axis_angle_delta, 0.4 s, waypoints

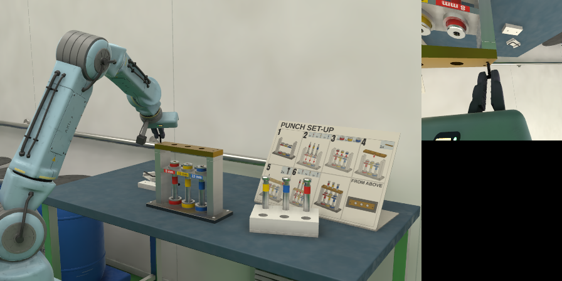R 638 106 242, 60 28 -75, -47 88 -4, 9. Base. Camera -463 -901 497, 80 58 -18, 59 -81 0

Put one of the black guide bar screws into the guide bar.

position: 0.0 -0.1 -0.5; gripper: 0.0
base: 0.0 0.0 0.0
